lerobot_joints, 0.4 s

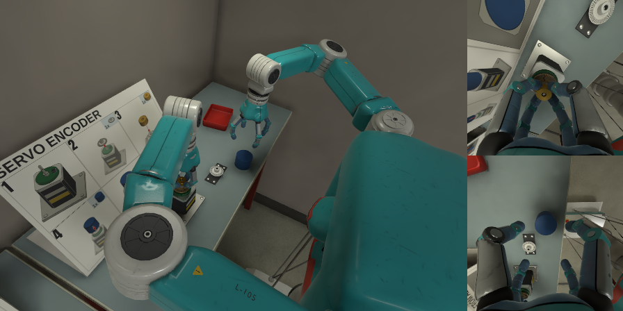R joints 88 69 -67 119 102 -92 -65, 405 -235 139, -1 0 -100, -70 72 1, 84, tips 0 -49 123, 49 0 123, 0 49 123, -49 0 123. L joints 98 26 -74 77 -84 91 -33, 490 13 110, 0 0 -100, -26 -97 0, 16, tips 0 14 122, 16 0 123, 0 -16 122, -14 0 121. Torso joints 329. Base. Camera 250 383 644, 21 -69 -69, -90 -42 14
{"right_j1.pos": 88.1, "right_j2.pos": 69.1, "right_j3.pos": -66.7, "right_j4.pos": 118.5, "right_j5.pos": 102.3, "right_j6.pos": -91.9, "right_j7.pos": -65.0, "right_grip.pos": 67, "right_thumb_x.pos": 0.0, "right_thumb_y.pos": -48.6, "right_thumb_z.pos": 122.7, "right_index_x.pos": 48.6, "right_index_y.pos": 0.0, "right_index_z.pos": 123.2, "right_middle_x.pos": 0.0, "right_middle_y.pos": 48.8, "right_middle_z.pos": 123.3, "right_ring_x.pos": -48.7, "right_ring_y.pos": 0.0, "right_ring_z.pos": 123.1, "left_j1.pos": 98.4, "left_j2.pos": 25.5, "left_j3.pos": -74.0, "left_j4.pos": 77.0, "left_j5.pos": -84.3, "left_j6.pos": 91.0, "left_j7.pos": -33.3, "left_grip.pos": 13, "left_thumb_x.pos": 0.0, "left_thumb_y.pos": 13.8, "left_thumb_z.pos": 121.6, "left_index_x.pos": 16.2, "left_index_y.pos": 0.0, "left_index_z.pos": 123.0, "left_middle_x.pos": 0.0, "left_middle_y.pos": -15.8, "left_middle_z.pos": 122.3, "left_ring_x.pos": -13.7, "left_ring_y.pos": 0.0, "left_ring_z.pos": 121.5, "t1.pos": 328.5, "forward.pos": 0.0, "left.pos": 0.0, "turn_left.pos": 0.0}

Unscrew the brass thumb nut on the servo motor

{"right_j1.pos": 88.2, "right_j2.pos": 69.0, "right_j3.pos": -66.7, "right_j4.pos": 118.5, "right_j5.pos": 102.4, "right_j6.pos": -92.0, "right_j7.pos": -64.9, "right_grip.pos": 66, "right_thumb_x.pos": 0.0, "right_thumb_y.pos": -48.4, "right_thumb_z.pos": 122.7, "right_index_x.pos": 49.1, "right_index_y.pos": 0.0, "right_index_z.pos": 123.1, "right_middle_x.pos": 0.0, "right_middle_y.pos": 48.7, "right_middle_z.pos": 123.1, "right_ring_x.pos": -49.5, "right_ring_y.pos": 0.0, "right_ring_z.pos": 122.9, "left_j1.pos": 99.5, "left_j2.pos": 26.0, "left_j3.pos": -75.6, "left_j4.pos": 76.7, "left_j5.pos": -82.8, "left_j6.pos": 89.9, "left_j7.pos": 22.1, "left_grip.pos": 1, "left_thumb_x.pos": 0.0, "left_thumb_y.pos": -19.7, "left_thumb_z.pos": 91.0, "left_index_x.pos": -30.7, "left_index_y.pos": 0.0, "left_index_z.pos": 68.2, "left_middle_x.pos": 0.0, "left_middle_y.pos": 29.1, "left_middle_z.pos": 70.6, "left_ring_x.pos": 27.9, "left_ring_y.pos": 0.0, "left_ring_z.pos": 73.9, "t1.pos": 328.6, "forward.pos": 0.1, "left.pos": 0.0, "turn_left.pos": 0.0}
